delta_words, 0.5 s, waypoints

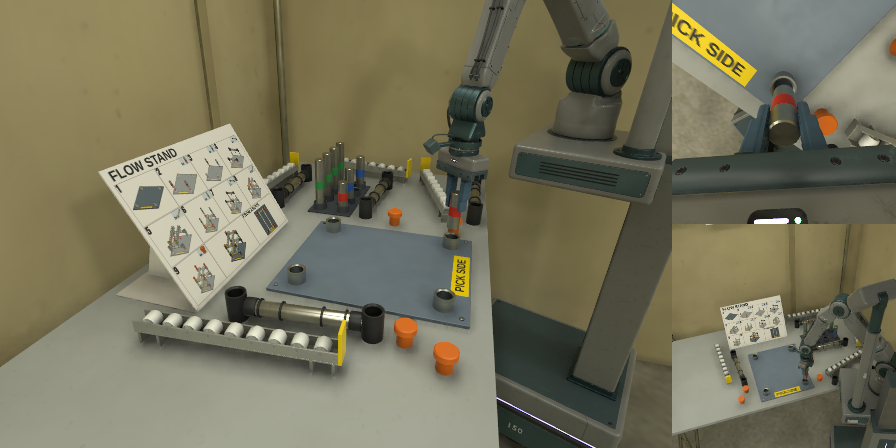R 277 357 857, -1 100 0, -46 0 89, 27. Base. Camera 1227, 0 43 90, 100 0 0

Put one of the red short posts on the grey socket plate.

R right 1 down 36 close 27 B500500500
